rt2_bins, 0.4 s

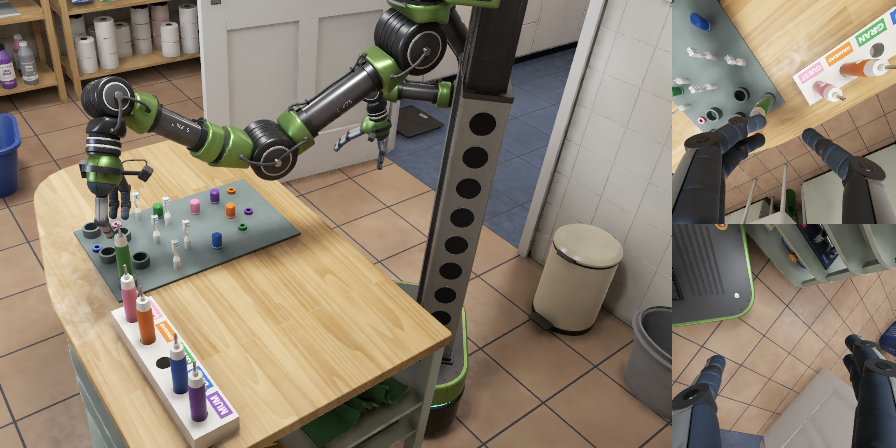R 185 -219 760, 36 0 -93, 93 0 36, 126, tips 0 -75 146, 12 74 147, -12 74 147. L 599 617 1040, 1 -4 -100, -8 100 -4, 39, tips 0 29 145, 12 -28 146, -12 -28 147. Base. Camera 103 1579 1806, 6 -80 -59, -99 -12 6

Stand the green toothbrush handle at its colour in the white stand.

0 128 128 128 128 128 128 0 128 128 128 128 128 128 128 128 128 137 104 114 127 128 126 176 128 128 128 128 128 128 128 128 128 128 128 128
